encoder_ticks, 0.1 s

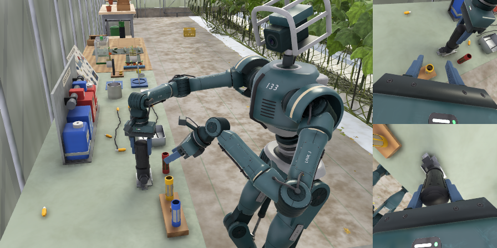R joints 80 19 -75 68 -104 97 163, 565 -112 135, 0 -1 -100, 89 -45 0, 51. L joints 51 41 -49 123 -131 70 27, 492 70 202, 58 -49 -65, -64 -77 1, 56. Torso joints 434. Base. Camera 754 1057 792, -28 -86 -42, -95 30 0
2957,2266,1195,2817,870,3155,3903,51,2629,2509,1488,3447,561,2849,2353,56,434,0,0,2048

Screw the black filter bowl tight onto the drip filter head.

2958,2261,1192,2808,871,3158,3888,62,2629,2509,1488,3446,561,2849,2352,56,434,0,0,2048
